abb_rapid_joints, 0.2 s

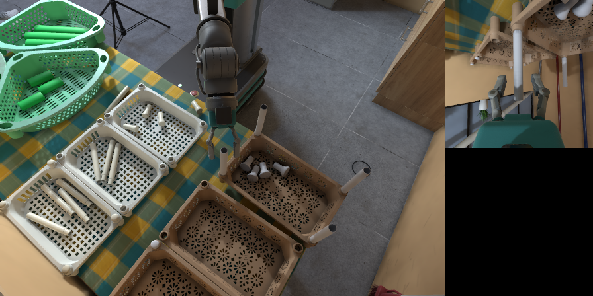R joints -43 80 107 -3 -39 2, 652 555 147, 59 51 -63, -67 74 -3, 42. Torso joints 469. Camera 887 714 688, -40 -28 -87, -59 81 1
MoveAbsJ [-43.1,79.6,106.9,-3.0,-38.9,1.6], vmax, fine, tool0;
g_MoveTo 42.3;
Set_torso [468.8];

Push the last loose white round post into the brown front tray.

MoveAbsJ [-43.1,80.8,108.1,-2.9,-40.0,1.5], vmax, fine, tool0;
Set_torso [496.6];
